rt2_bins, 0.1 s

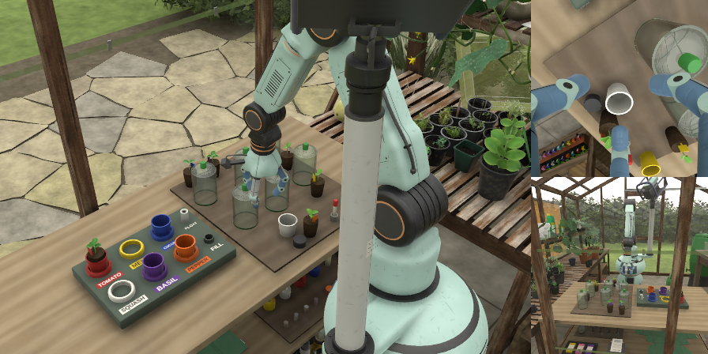R 408 -11 167, 9 -4 -100, 50 -86 8, 61, tips 0 -38 147, 33 19 147, -33 20 147. Base. Camera -423 753 1076, 58 -55 -60, -68 -73 1

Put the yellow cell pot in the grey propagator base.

0 124 109 126 129 130 128 146 128 128 128 128 128 128 128 128 128 128 128 128
